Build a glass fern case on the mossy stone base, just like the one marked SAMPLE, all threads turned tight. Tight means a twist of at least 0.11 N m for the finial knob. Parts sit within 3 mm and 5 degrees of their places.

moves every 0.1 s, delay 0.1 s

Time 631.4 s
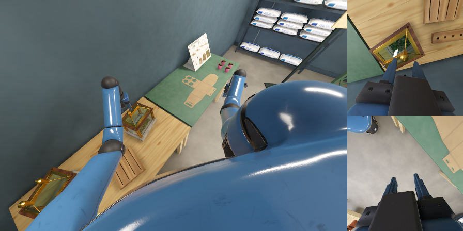C557 R606681403500600500472500596046e572621330 L423659360499600504408501461044e436625282

L477495473512479500500
L471497465511474499500
L468498460510471497500
L467498459509469496500
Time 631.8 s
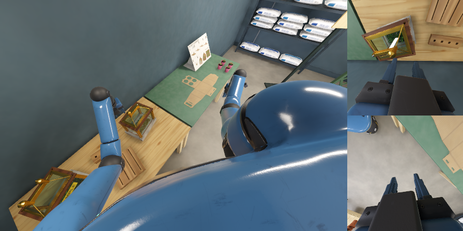C557 R606681403500600500472500596046e572621330 L413656349494597522424510436044e434637268

L466499458507469496500
L466500458506469496500
L467500458505469496500
L466500457506470496500
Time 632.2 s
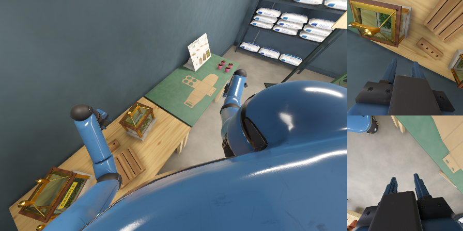C557 R606681403500600500472500596046e572621330 L400656333489595529457522413044e432645252

L465500457506470496500
L466500456505470496500
L466500456504470496500
L466500456503469495500
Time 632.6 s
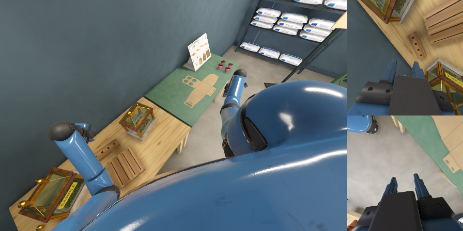C557 R606681403500600500472500596046e572621330 L385655314481593531502532405044e432649240

L466500457503469495500
L467500457504470496500
L466500456504470496500
L466500455504470496500
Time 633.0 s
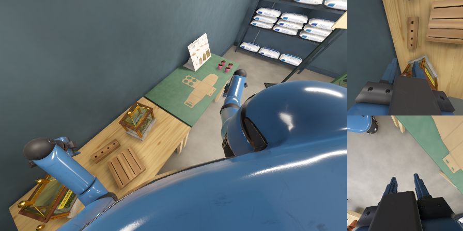C557 R606681403500600500472500596046e572621330 L370655294474593527547536419044e430650233

L467500455504470497500
L467500456504469497500
L466500456505469497500
L466500456505470497500
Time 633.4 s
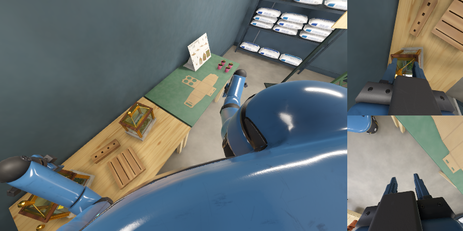C557 R606681403500600500472500596046e572621330 L354655272468593519582537457044e427650229

L466500456505470498500
L467500456506470498500
L467500455506470498500
L467499455505470497500
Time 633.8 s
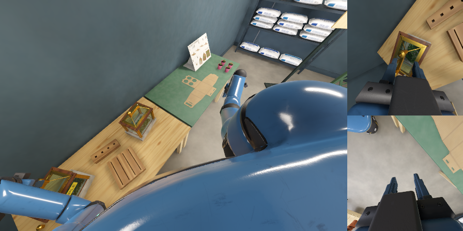C557 R606681403500600500472500596046e572621330 L339655252465593512594535503044e421649226

L468500456505470495500
L468501456506469495500
L468502456506469495500
L469505457505470493500
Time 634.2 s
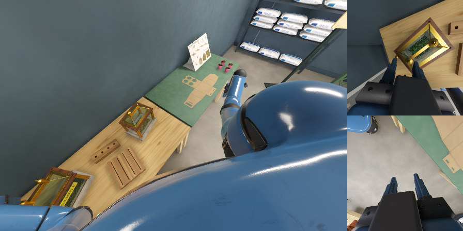C557 R606681403500600500472500596046e572621330 L325656233468594504584527548044e410645222

L471509458504471491500
L475514462504473488500
L479519467503476486500
L483526472502479486500
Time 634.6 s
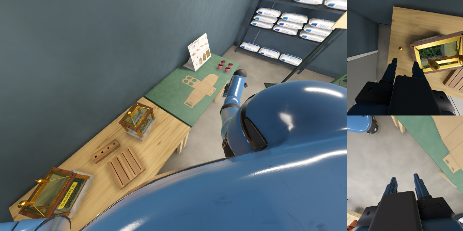C557 R606681403500600500472500596046e572621330 L314659216478598500560514578044e395637216

L486533476502482487500
L488541481501486492500
L491546487500491497500
L495541493500496499500
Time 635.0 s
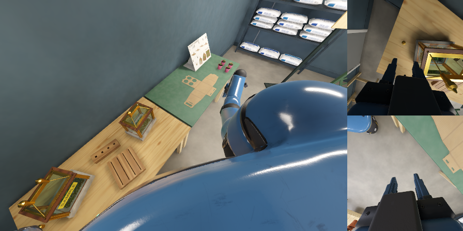C557 R606681403500600500472500596046e572621330 L306674203500600500533500595044e385628211

L498530498
L499516501499500501500
L500505501
hold
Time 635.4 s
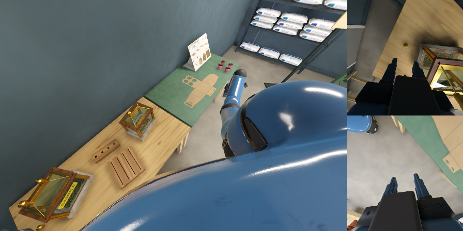C557 R606681403500600500472500596046e572621330 L304688201501600500528500596044e383626210

hold
R500501500 L500502500
R500506500e500506500 L500507500e501507500
R500512500e500514500 L500512500e501515500
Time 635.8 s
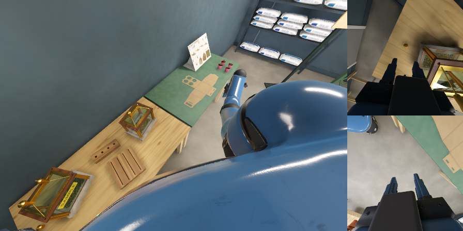C557 R606681403500600500472500596046e572621330 L304689201500600499528501596044e383626210

R500519499e500520500 L500518500e501520500
R500523500e500521500 L500523500e500521500
R500526500e500521500 L500526500e500521500
R500523500e500520500 L500523500e500521500
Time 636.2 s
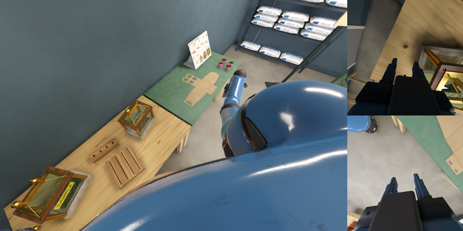C557 R606681403500600500472500596046e572623330 L304689201500600499529501596044e383628210

R500521500e500520500 L500521500e500520500
R500520500e500520500 L500520500e500520500
R500520500e500520500 L500520500e500520500
R500519500e500520500 L500519500e501521500
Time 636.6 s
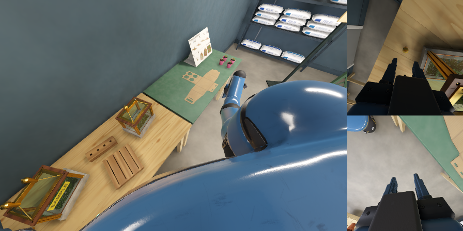C557 R606683403500600500472500596046e572622330 L304690201500600499529501596044e383627210

R500520500e500521500 L500520500e501521500
R500520500e500521500 L500520500e500521500
R500519500e500521500 L500519500e500521500
R500519500e500521500 L500519500e501521500
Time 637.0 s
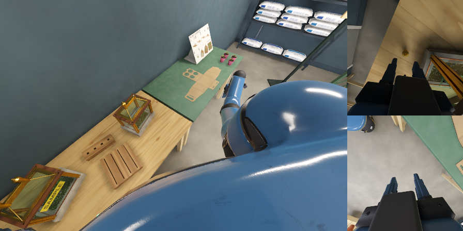C557 R606683403500600500472500596046e572622330 L304690201500600499529501596044e383627210

R500517499e500521500 L500518500e501521500
R500512499e500518500 L500512500e501518499
Re500509500 Le501510499
hold
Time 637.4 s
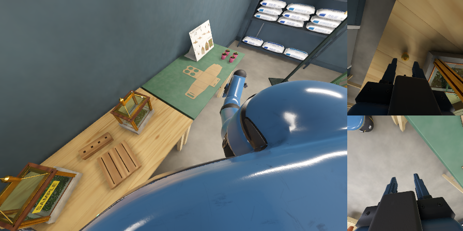C557 R606681403500600500472500596046e572621330 L304688201500600499529501596044e383626210

hold
L500501499
hold
L500501500
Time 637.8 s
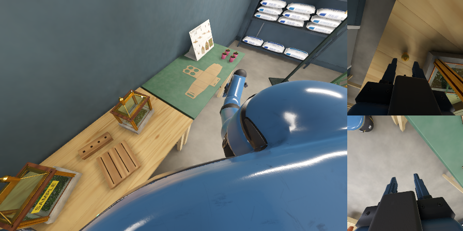C557 R606681403500600500472500596046e572621330 L304688201500600499529501596044e383626210

L501509500501501500500
L501518500501503500500
L500524500
R500500500 L499525500500501501500
